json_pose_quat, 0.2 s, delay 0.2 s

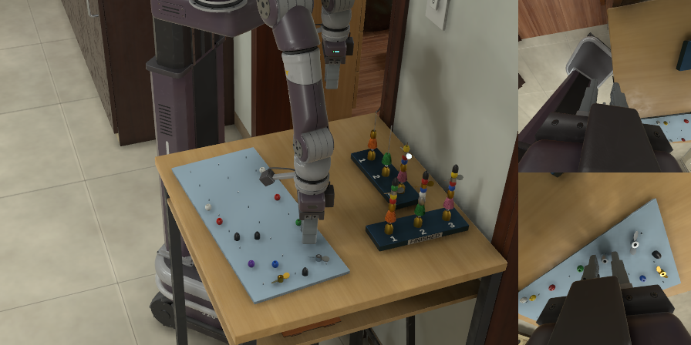R 412 -448 833, 0 0 -100, 47 -88 0, 26. L 256 23 907, -1 1 -100, 48 -88 -1, 26. Camera 889 -1619 1937, -36 71 -60, 89 46 1
{"right": {"position": [0.412, -0.448, 0.833], "rotation": [0.000, 0.970, 0.243, 0.002], "gripper": 0.026}, "left": {"position": [0.256, 0.023, 0.907], "rotation": [0.004, -0.969, -0.246, 0.004], "gripper": 0.026}}

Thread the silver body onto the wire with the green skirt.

{"right": {"position": [0.411, -0.448, 0.828], "rotation": [0.001, 0.970, 0.243, 0.003]}, "left": {"rotation": [0.004, -0.969, -0.247, 0.004]}}
